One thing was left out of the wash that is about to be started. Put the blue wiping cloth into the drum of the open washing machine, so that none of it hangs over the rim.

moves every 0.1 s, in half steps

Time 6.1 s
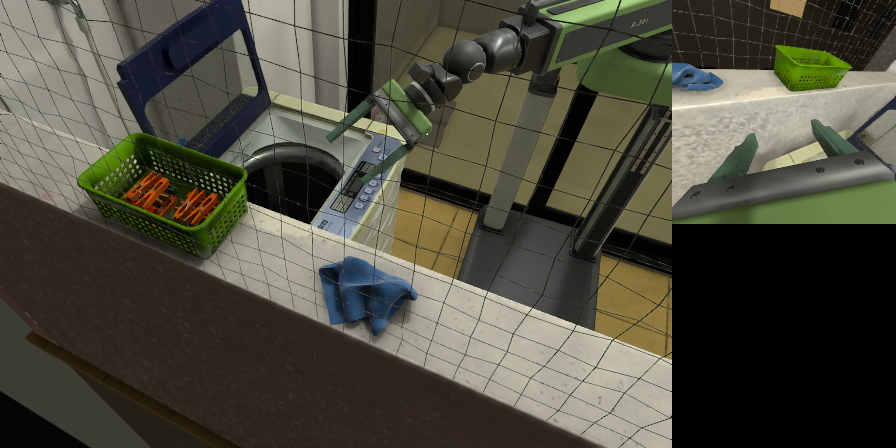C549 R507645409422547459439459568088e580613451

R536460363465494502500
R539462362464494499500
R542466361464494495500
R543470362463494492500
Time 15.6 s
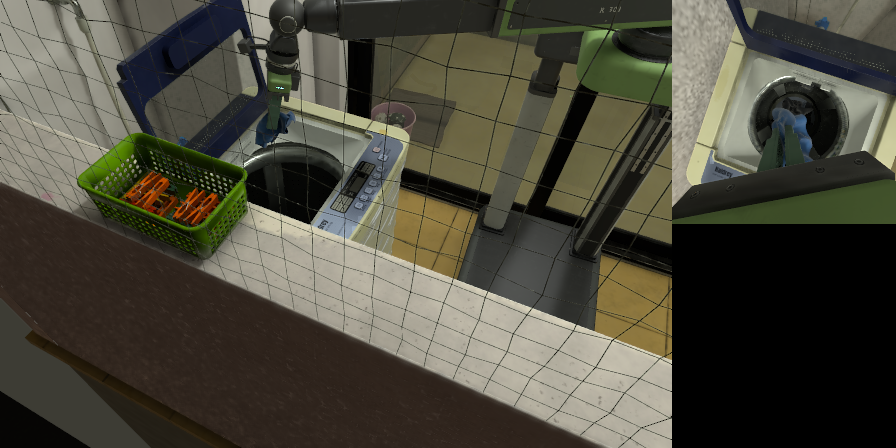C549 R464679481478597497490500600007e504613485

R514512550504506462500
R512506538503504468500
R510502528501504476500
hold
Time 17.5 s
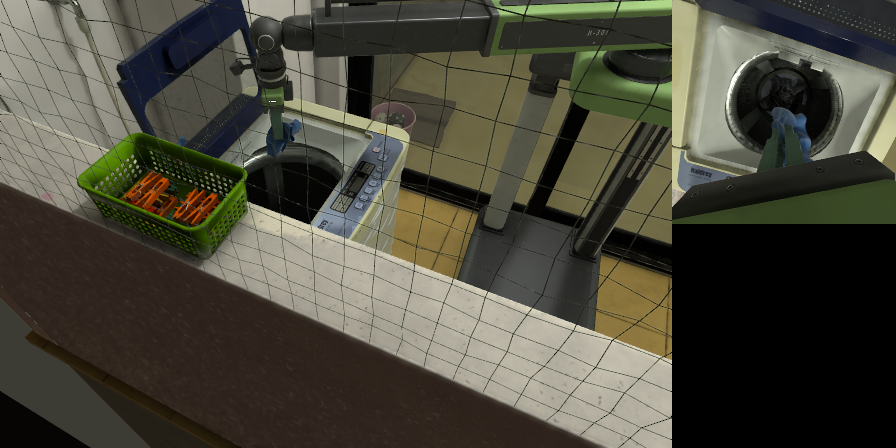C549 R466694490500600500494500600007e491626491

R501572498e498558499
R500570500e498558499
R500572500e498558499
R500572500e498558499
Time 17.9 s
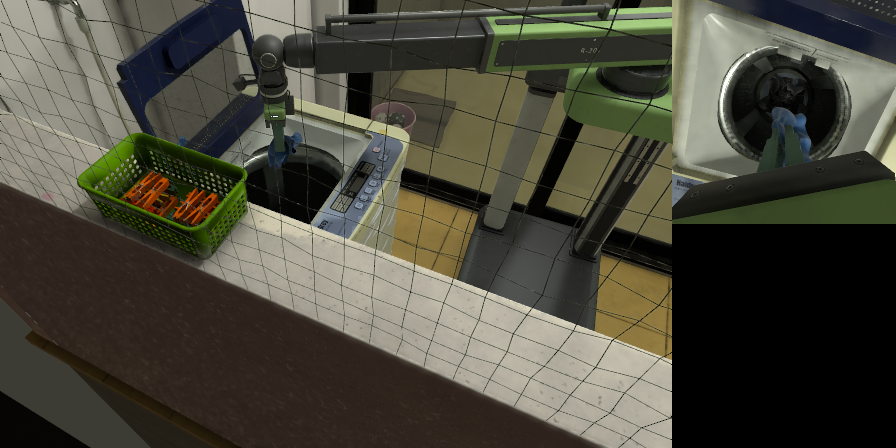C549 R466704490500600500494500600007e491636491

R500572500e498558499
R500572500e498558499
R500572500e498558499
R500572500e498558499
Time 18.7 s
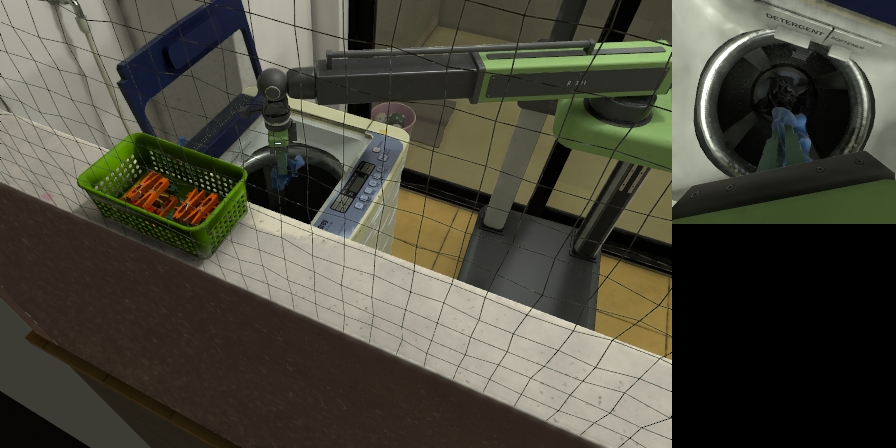C549 R466724490500600500494500600007e491656491

R500572500e498558499
R500572500e498558499
R500572500e498558499
R500570500e498558499
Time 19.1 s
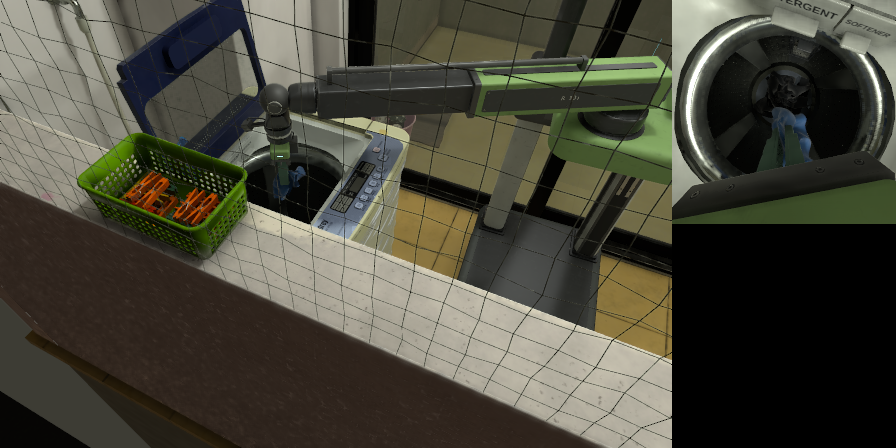C549 R466734490500600500494500600007e491666491

R501570498e498558499
R501572498e498558499
R501572498e498558499
R498570499e498558499
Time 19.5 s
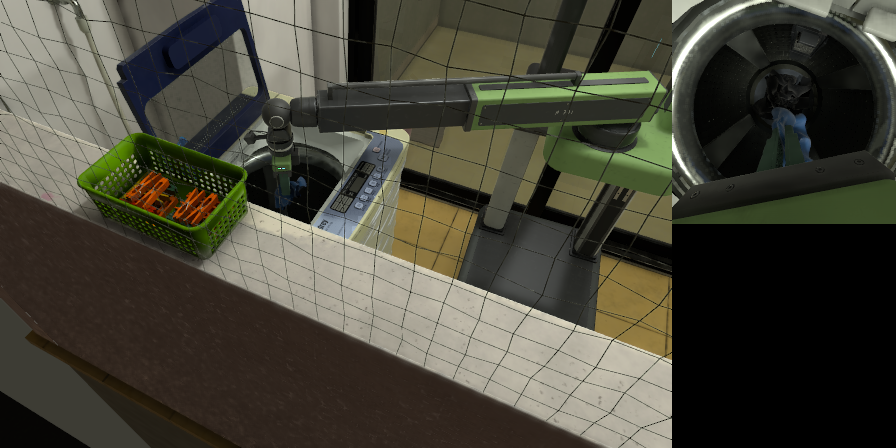C549 R466743490500600500494500600007e491676491

R498572499e498558499
R500570500e498558499
R500564500e498558499
R500554500e498554499
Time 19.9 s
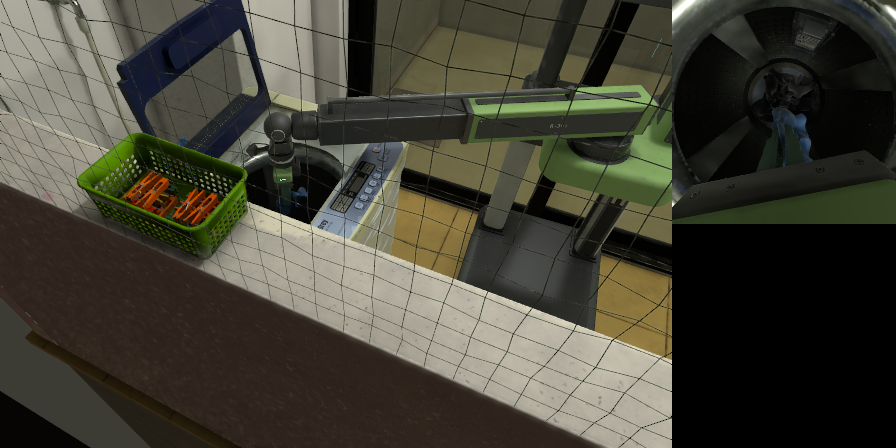C549 R466754490500600500494500600007e491686491

R500542500e498542499
R500528500e498528499
hold
hold
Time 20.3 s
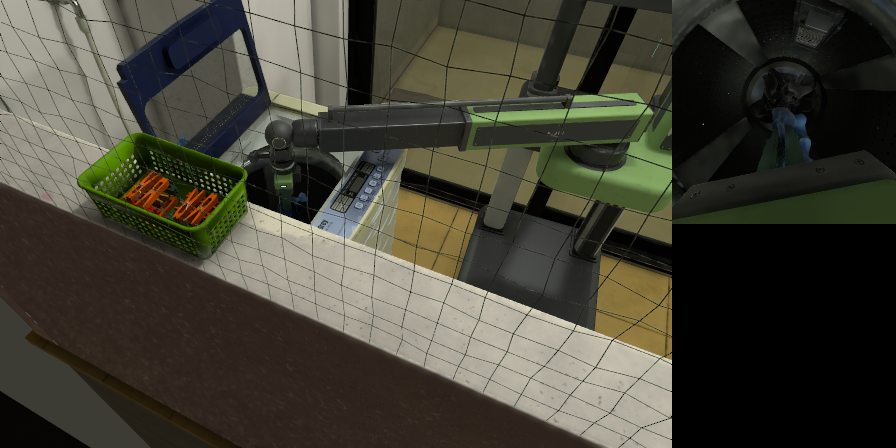C549 R466759490500600500494500600007e491692491

hold
hold
R500500500500500500540
R500500500500500500540
R500500500500500500540
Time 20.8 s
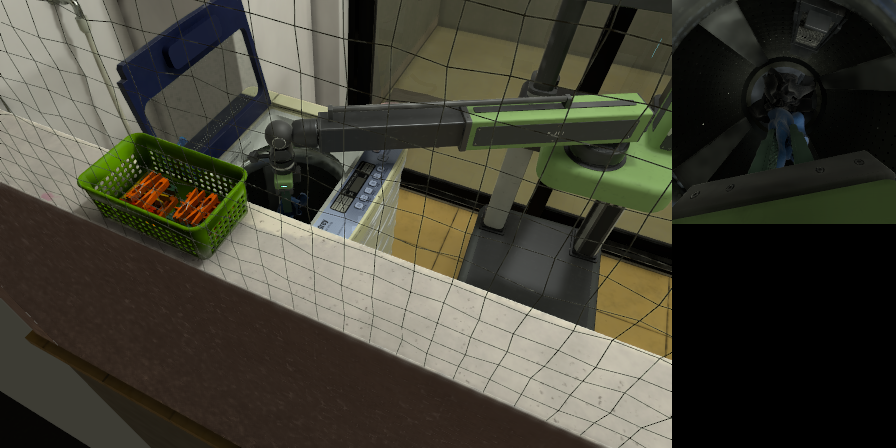C549 R466759490500600500494500600028e491692491

R500500500500500500540
R500500500500500500540
R500500500500500500527
hold
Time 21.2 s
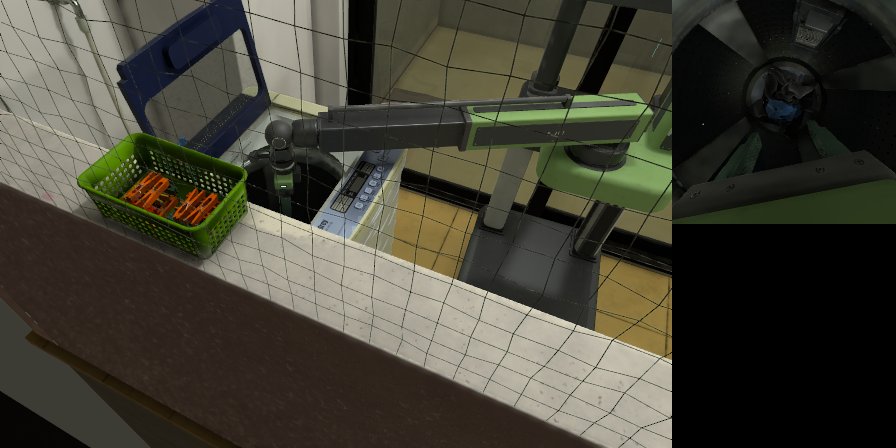C549 R466759490500600500494500600077e491692491

hold
hold
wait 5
R500496500
R500488500e498488499
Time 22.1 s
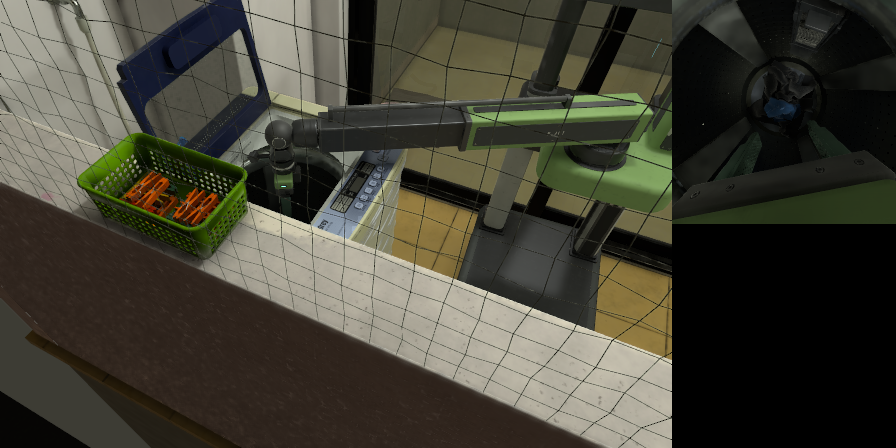C549 R466759490500600500494500600077e491692491

R500476500e498476499
R500464500e498464499
R500452500e498454499
R500440500e498446499
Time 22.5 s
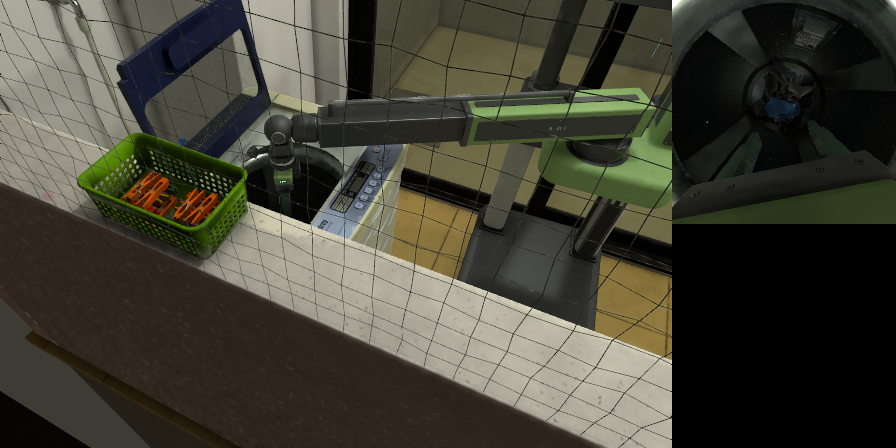C549 R466755490500600500494500600077e491687491

R500430500e498442499
R500430500e498442499
R500428500e498442499
R500426500e498442499
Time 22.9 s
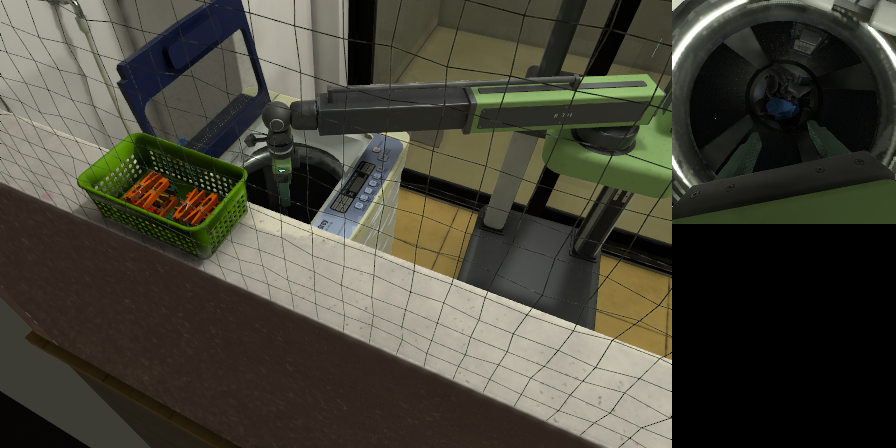C549 R466744490500600500494500600077e491677491

R500428500e498442499
R500428500e498442499
R500428500e498442499
R500430500e498442499
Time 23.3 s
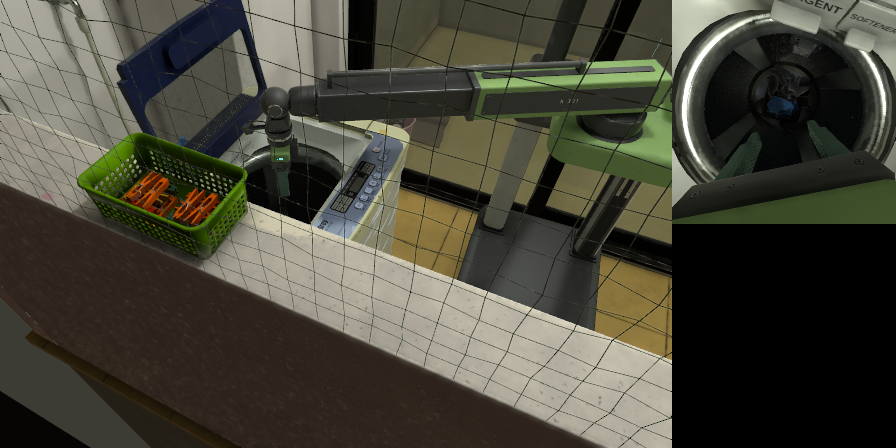C549 R466734490500600500494500600077e491667491

R500426500e498442499
R500428500e498442499
R498428499e498442499
R499430497e496442498
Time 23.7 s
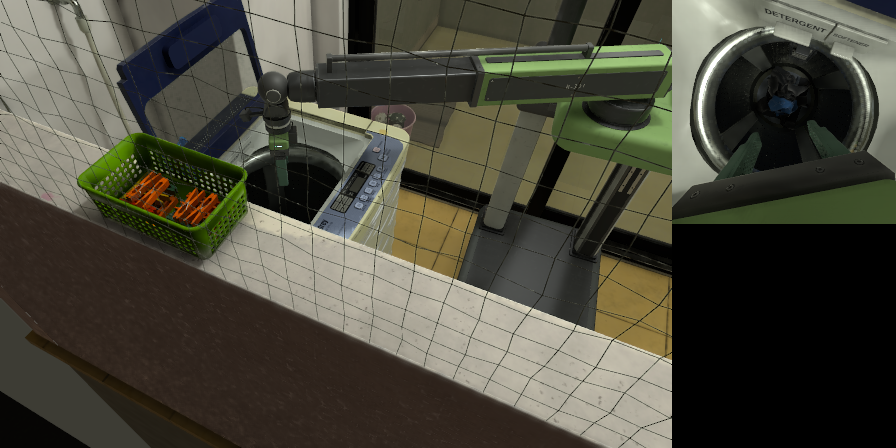C549 R466724490500600500494500600077e491657491

R501428498e498442499
R501428498e498442499
R500428500e498442499
R500428500e497442501
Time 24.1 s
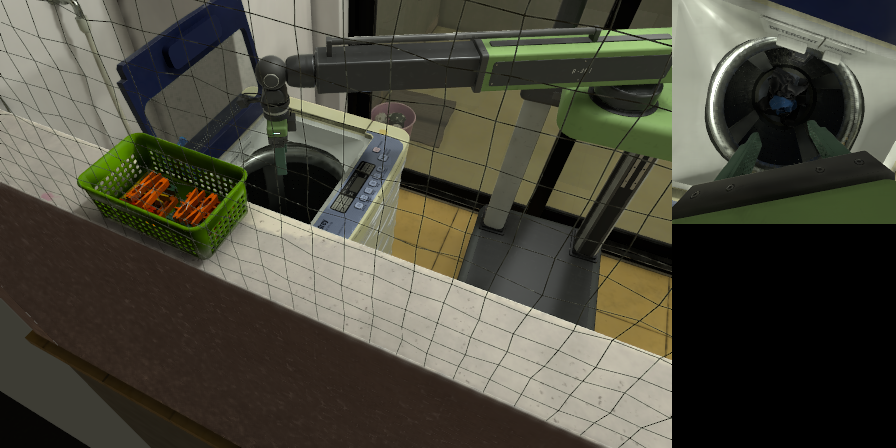C549 R466715490500600500494500600077e491647491

R500428500e497442501
R500430500e498442499
R500436500e498442499
R500446500e498446499
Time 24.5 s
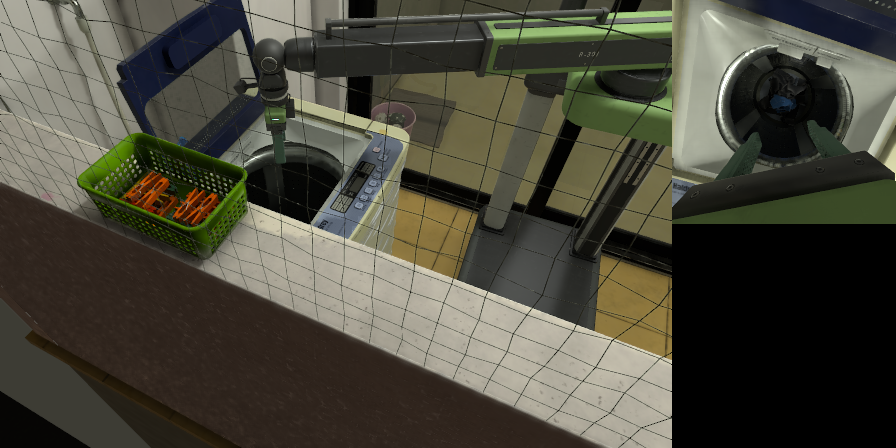C549 R466705490500600500494500600077e491637491

R500460500e498460499
R500478500
hold
hold
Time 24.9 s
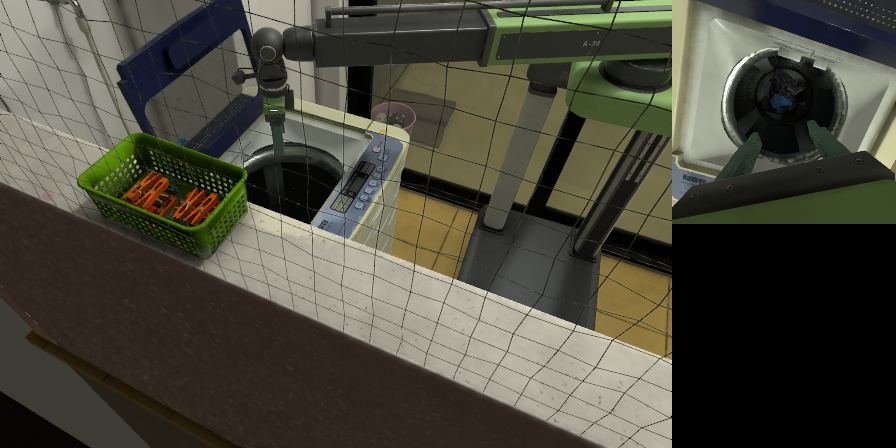C549 R466699490500600500494500600077e491632491

hold
hold
hold
hold
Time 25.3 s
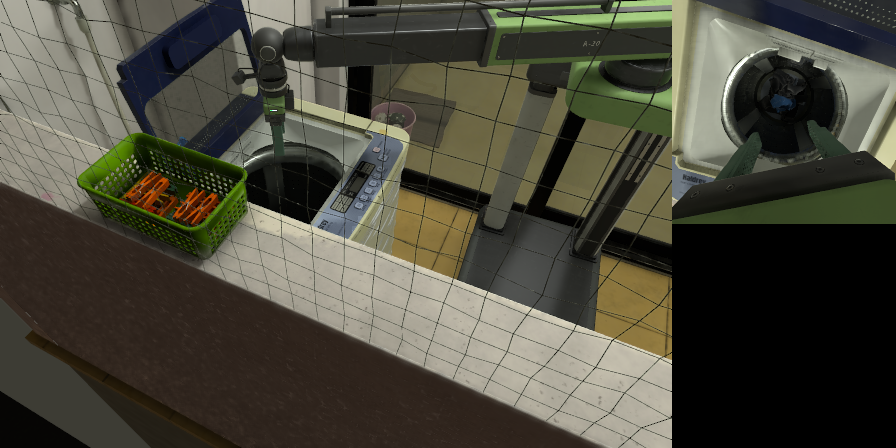C549 R466699490500600500494500600077e491632491

hold
hold
hold
hold
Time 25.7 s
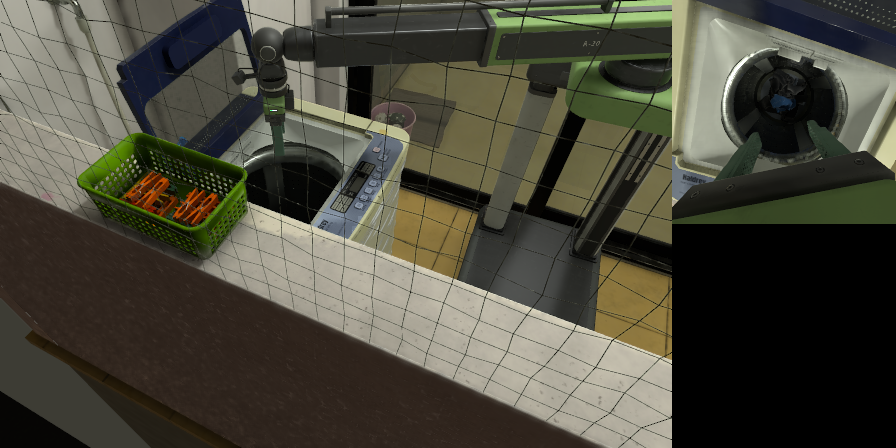C549 R466699490500600500494500600077e491632491

done
